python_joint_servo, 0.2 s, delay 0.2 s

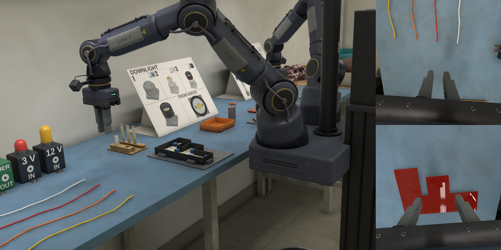R joints 31 21 -1 103 -23 48 -110, 386 -438 82, 0 -1 -100, -100 -4 0, 64. L joints 52 28 28 74 -32 74 -111, 436 528 162, -1 0 -100, 100 -1 -1, 18. Torso joints 468. Base. Camera -488 1276 486, 61 -75 -27, -78 -62 -6
right.servo_j([0.534, 0.364, -0.017, 1.791, -0.403, 0.836, -1.915])
right.gripper.move(0.064)
left.servo_j([0.916, 0.489, 0.494, 1.292, -0.558, 1.283, -1.940])
left.gripper.move(0.018)
torso.move(0.468)
base.move(0.000, 0.000, 0.000)

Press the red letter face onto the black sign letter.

right.servo_j([0.550, 0.456, -0.037, 1.811, -0.430, 0.721, -1.893])
